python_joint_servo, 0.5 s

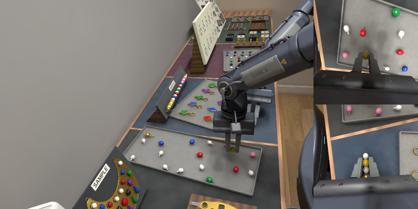R joints 38 35 57 125 -26 35 -57, 352 -48 857, -2 57 -82, 100 4 0, 15. L joints -49 19 -36 118 -10 52 125, 363 141 889, 0 0 -100, 97 24 0, 15. Torso joints 426. Base. Camera 205 719 1440, 49 -69 -53, -85 -50 -14
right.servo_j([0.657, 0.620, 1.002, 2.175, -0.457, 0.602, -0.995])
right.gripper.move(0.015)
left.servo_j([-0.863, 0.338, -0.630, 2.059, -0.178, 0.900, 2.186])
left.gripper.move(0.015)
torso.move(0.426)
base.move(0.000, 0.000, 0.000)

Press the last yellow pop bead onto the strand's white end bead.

right.servo_j([0.653, 0.620, 1.000, 2.179, -0.458, 0.600, -0.991])
right.gripper.move(0.000)
left.servo_j([-0.779, 0.344, -0.445, 2.050, -0.224, 0.910, 1.589])
left.gripper.move(0.000)
